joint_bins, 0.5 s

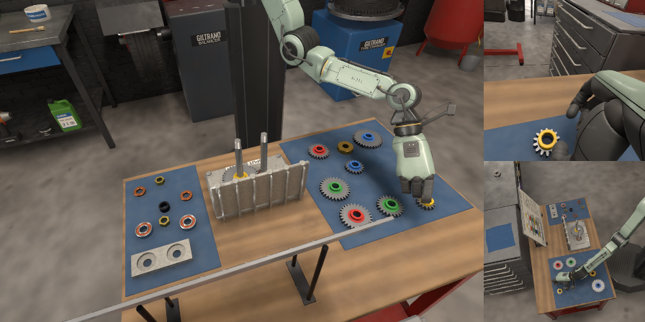R joints -58 30 59 -28 -56 81, 518 582 56, 3 40 -92, 99 -11 -1, 24, tips 22 26 129, 22 87 130, 8 52 90, -14 48 80. Torso joints 708. Base. Camera 1082 241 666, -68 -20 -70, -23 97 -6

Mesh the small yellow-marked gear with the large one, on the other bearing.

126 133 118 125 132 133 55 128 128 128 128 128 128 128 128 128 128 128 128 128 128 128 128
